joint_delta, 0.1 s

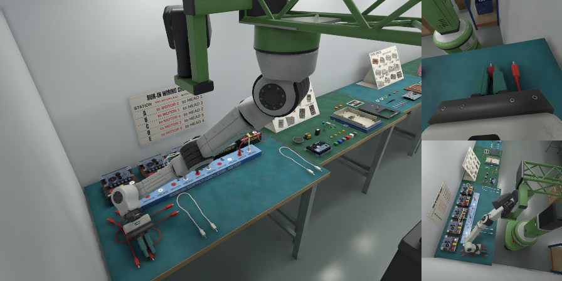R joints -24 42 -70 29 -92 93 -137, 517 382 19, -79 -3 -61, -3 100 0, 12. Torso joints 536. Base. Camera -74 448 812, 73 -43 -53, -54 -84 -5

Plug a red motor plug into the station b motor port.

R504498498507499501504488 B500500500
